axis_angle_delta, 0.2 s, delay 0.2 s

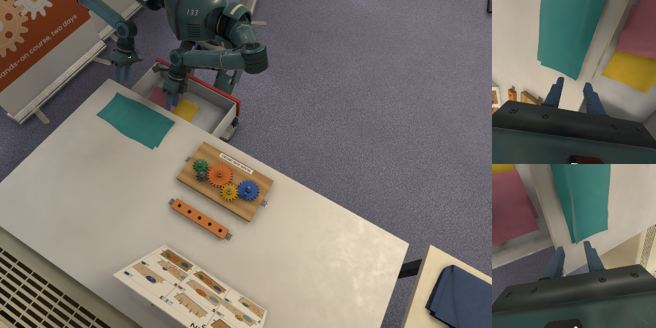R 428 -103 877, 51 2 -86, 86 6 51, 37. L 421 150 878, 48 2 -87, -87 -9 -48, 38. Base. Camera 947 763 1955, -39 -18 -90, -53 85 6

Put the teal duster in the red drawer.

right position: 0.0 1.1 2.1; rotation: -0.39 0.29 0.87 14.9; gripper: 4.5
left position: 3.3 -1.2 2.0; rotation: -0.32 0.44 0.84 15.8; gripper: 4.6
base: 0.0 0.0 0.0
